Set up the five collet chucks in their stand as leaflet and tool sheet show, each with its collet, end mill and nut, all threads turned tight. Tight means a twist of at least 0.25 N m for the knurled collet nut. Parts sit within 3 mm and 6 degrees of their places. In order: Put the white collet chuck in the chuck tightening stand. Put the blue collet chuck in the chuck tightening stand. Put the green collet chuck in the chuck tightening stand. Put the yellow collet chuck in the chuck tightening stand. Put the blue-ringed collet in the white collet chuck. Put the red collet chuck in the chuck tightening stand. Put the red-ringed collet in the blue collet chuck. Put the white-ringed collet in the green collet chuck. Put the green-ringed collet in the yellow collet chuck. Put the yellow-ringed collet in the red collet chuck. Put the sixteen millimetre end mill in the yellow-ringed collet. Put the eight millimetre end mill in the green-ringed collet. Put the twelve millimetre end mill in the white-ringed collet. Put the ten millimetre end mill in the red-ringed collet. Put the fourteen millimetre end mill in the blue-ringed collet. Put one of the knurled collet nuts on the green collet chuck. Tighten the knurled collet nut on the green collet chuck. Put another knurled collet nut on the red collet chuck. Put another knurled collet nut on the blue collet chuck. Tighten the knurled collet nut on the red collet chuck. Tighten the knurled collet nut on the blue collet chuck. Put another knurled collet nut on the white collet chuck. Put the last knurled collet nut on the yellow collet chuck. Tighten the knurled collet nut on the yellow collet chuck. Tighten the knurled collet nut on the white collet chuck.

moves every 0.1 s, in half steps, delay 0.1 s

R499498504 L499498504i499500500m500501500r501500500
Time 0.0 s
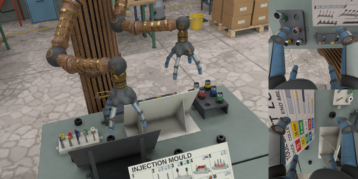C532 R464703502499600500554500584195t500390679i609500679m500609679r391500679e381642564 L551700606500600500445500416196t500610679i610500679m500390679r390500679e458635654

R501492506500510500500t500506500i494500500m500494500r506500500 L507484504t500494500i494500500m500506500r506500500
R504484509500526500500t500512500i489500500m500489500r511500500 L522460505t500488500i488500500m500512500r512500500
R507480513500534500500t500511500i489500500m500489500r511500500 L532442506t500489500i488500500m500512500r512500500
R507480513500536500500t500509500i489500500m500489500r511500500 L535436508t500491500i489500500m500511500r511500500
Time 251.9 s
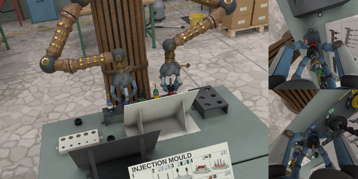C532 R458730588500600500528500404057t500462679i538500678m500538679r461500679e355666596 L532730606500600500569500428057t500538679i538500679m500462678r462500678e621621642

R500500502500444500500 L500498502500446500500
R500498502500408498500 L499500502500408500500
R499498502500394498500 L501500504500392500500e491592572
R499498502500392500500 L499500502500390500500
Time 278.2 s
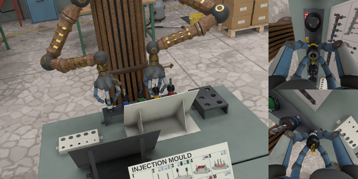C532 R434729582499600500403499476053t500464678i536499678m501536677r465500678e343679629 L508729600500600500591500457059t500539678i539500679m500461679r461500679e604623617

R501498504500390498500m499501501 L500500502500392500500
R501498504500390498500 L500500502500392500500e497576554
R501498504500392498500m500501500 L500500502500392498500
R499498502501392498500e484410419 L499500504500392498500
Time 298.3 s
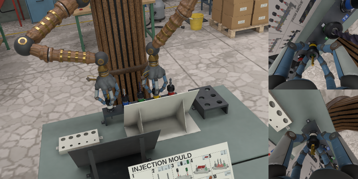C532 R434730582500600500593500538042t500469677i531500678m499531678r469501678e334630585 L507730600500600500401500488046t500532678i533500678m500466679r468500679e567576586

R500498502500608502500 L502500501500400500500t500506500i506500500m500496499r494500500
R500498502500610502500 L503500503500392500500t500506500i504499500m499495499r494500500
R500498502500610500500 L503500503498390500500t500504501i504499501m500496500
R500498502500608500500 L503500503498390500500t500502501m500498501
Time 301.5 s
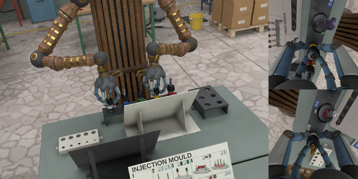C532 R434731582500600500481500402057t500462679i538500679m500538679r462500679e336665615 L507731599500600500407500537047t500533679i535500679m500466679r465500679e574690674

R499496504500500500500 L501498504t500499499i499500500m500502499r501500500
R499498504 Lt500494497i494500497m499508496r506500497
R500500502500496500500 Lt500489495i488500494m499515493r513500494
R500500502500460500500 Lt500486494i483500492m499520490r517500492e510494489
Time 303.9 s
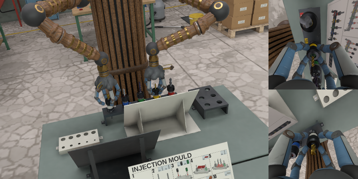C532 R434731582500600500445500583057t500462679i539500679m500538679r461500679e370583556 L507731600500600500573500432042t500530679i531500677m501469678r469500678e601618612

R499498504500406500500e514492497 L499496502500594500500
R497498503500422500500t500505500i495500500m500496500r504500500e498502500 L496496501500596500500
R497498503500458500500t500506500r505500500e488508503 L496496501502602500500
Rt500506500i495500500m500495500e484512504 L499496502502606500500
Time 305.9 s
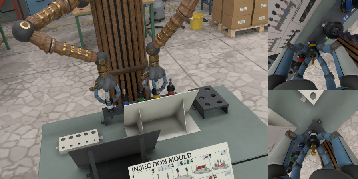C532 R434731582500600500496500600041t500470678i531500678m500531677r470500677e347605567 L507731600500600500401500490043t500531678i533493678m492469679r469501678e568577587

R500498502500588502500 L500500500500454500500t500502500i502501500m501498500r498503500
R500496502500588502500 L502500501500412500500t500505500i505502500m502495500r495500500
R500498502500588502500 L503500503498394500500t500506500i504504500m505495499r493498500
R500498502498588500500 L503500503498390500500i503505501m506496500r495497501
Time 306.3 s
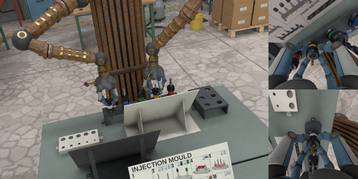C532 R434731582500600501560499580041t500470678i531500678m500531677r470500677e339619577 L507731599500600501414500448052t500535678i536494678m494464679r466504678e575582590

R501496504498588500500 L501500504500390500500i502504501m505498500r497497501
R500496502500588502500 L501500504500392500500i501503501
R500498502502588501500 L500500502500392500500
R500496502500588500500 L500500502498392500500
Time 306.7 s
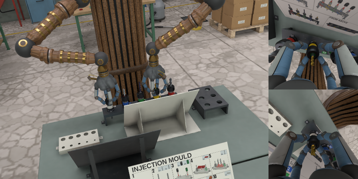C532 R434731582500600501597500525041t500470678i531500678m500531677r470500677e333634588 L507731600500600501481501402058t500538678i538499679m499461679r461500679e590598599

R500496502498588500500 L501500504498392499500
R500496502500588502500t500512494i483501492m500483492r516498493 L501496504500398500500
R500496502500588502500 L500470502500438500500
R500496502500588500500 L505440503500478500500e512468505
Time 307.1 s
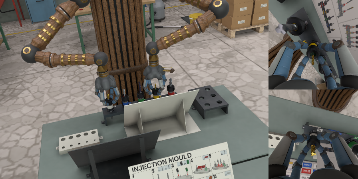C532 R434731582500600501591500459041t500470678i531500678m500531677r470500677e332650601 L507729600499600500555501416058t500538678i539500679m499461679r461500679e600614610

R500498502500588500500 L516420506500492498500
R500498502500588500500 L534414512500490498500t500504500i503500499m501497500r497500500
R500496502499588502500 L561426520500480500500t500507500i506500499m501494500r494500500
R502496501499586502500 L585444526500472502500t500506501i506500500
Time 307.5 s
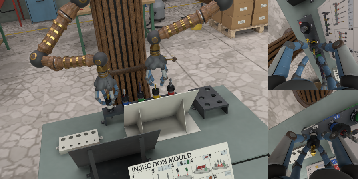C532 R434731582501600501546500411041t500470678i531500678m500531677r470500677e335665616 L512712601500600500563500422061t500540678i540500679m500460679r460500679e606604614

R502498501500586502500 L598460529500468502500
R500498502500588500500 L600468531502466500500m500499500
R500498502498588500500 L600472531502466500500
R500496500500588500500 L598472531502466500500
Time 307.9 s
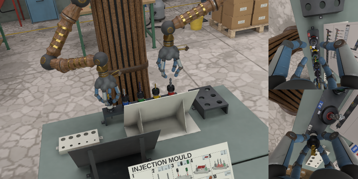C532 R434731583500600500481501402041t500470678i531500678m500531677r470500677e343678630 L533704607499600500580500440070t500545679i544500679m500455679r456500679e622594636

R500496500500586500500e540536537 L596474530500466498500e540448614
R499496502500584502500e519516512 L594474528500468498500
R499496502500584502500e511506501 L591474527502468500500
R498496500500584500500e507504502 L587474526502468500500
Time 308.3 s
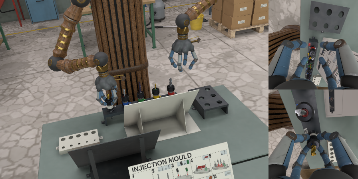C532 R434731583500600501425500434041t500470678i531500678m501531677r470500677e350686639 L555698613500600500593500462070t500545679i544500679m500455679r456500679e632583662

R498496500498584500500e505504503 L572478523500474498500
R498496500498584500500i482504492m497483492r516497492e521516518 L551484516500482498500
R498498500500586500500 L532490511502490500500
R498498499500588500500i481508491m492483492r515493493 L516494506502494500500
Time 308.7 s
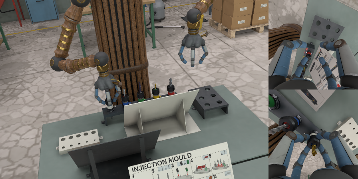C532 R434731583500600500400500490042t500470678i531496678m506531677r471505677e353688641 L569694617500600500598500479070t500545679i545500679m500455679r456500679e634575681

R496496501500564500500i483513491m489484492r516487492 L507496502
R497496503500530500500i484516492m486484492r517483492
hold
Ri484514492m486484492r517486491
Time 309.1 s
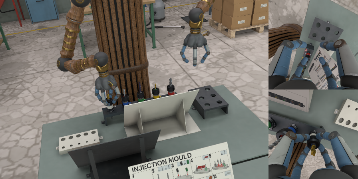C532 R434731583500600501403500526041t500470678i530496678m506530677r470504677e361693649 L571693617500600501598501481070t500545679i545500679m500455679r456500679e634574684

hold
Ri484514492m486484492r517486491
L497498503
R494496501
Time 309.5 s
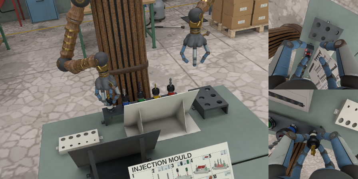C532 R434731583500600500403500525041t500469678i530498678m503530677r469503677e361693649 L571693617500600501598500481070t500545679i545500679m500455679r456500679e634574684

L496498501
hold
hold
Rt500512494i485505493m496486494r517494492e496498493 L497498503
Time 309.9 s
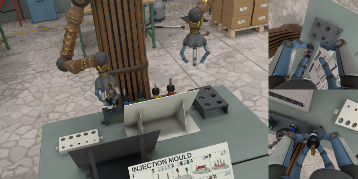C532 R434731583500600501403500525042t500469678i530500678m501530677r469501678e360693649 L571693617500600501598500481070t500545679i545500679m500455679r456500679e634574683

Rt500506498i493504497m496494497r508496497e488494486
Rt500499500i500501500m499500500r499500500e488492486
R496498501500498500500t500499500i501501500m499501500
R496498501500458500500t500499500i501501500m499502500r498499500e464476464
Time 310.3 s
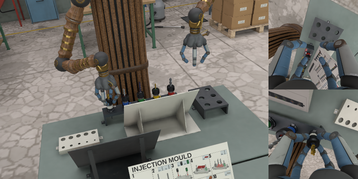C532 R434730583500600500403500525044t500467679i532499678m501531678r468502678e358691646 L570693617500600501598500481070t500545679i545500679m500455679r456500679e634574684

R497494503500422500500t500499500i502501500m500502500r498499500
R499474502500440498500t500497500i503500500m500504500r497500500e445450429
R496448501500478498500t500495499i505500500m500505501r495500500e453448427
R488424501500492498500i505500500r496499500e449436418
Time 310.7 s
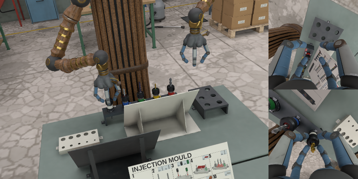C532 R434727582499600500401499486050t500464679i534500678m501534678r465501678e348684636 L570693617500600501598500481070t500545679i545500679m500455679r456500679e634574683

R475412500500490498500t500498500m500503501r497499501e440420416
R454418497502482500500t500494501i507500501m500508501r493499501e437422446
R436432493502474500500t500494500i507500500e438432482
R426448492502468500500t500495500
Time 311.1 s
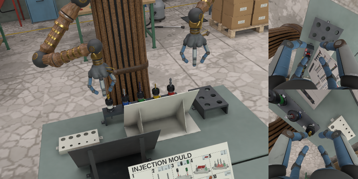C532 R427709582499600500403499476062t500458679i541500679m501540679r459500679e336668620 L571693617500600501598500481070t500545679i545500679m500455679r456500679e634574684

R421458491502466500500
R421462491500468500500i501500500r499500500
R424464492500468500500
R428466491500468500500e445438528
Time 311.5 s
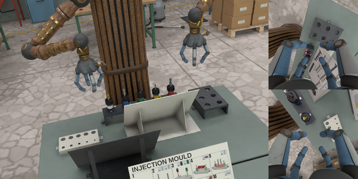C532 R410700579500600499412500452069t500455679i545500679m501544679r456500679e322655625 L570693617500600501598500481070t500545679i545500679m500455679r456500679e634574684

R430468491500470500500e449436527
R444474491500478500500e454430515
R460482496500484500500e464426503
R477490499500490502500e474440494
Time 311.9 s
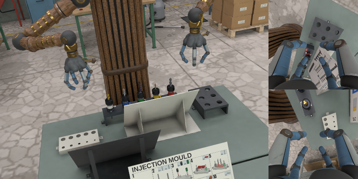C532 R397694577500600500423500436069t500455679i545500679m501544679r456500679e310641631 L570693617500600501598500481070t500545679i545500679m500455679r456500679e634574684

R488494501500496500500e486460493
Re493480496
R499498502500500500500
R499498502
